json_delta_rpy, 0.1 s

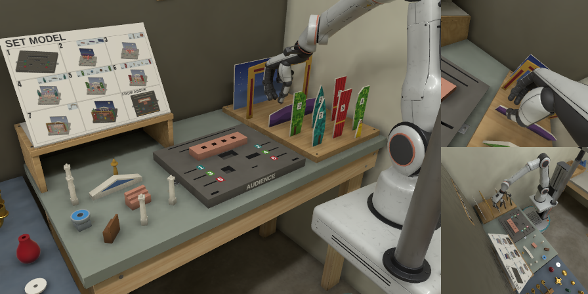R 658 -63 946, 1 0 -100, 100 9 1, 20, tips 21 46 177, 34 87 178, 9 87 178, -14 57 93, -30 56 85. Base. Camera -344 761 1436, 76 -44 -48, -50 -86 1

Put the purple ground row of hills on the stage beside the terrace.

{"arm": {"position": {"x": 4.9, "y": -25.0, "z": 2.2}, "rotation": {"roll": -0.1, "pitch": 0.3, "yaw": 0.1}}}
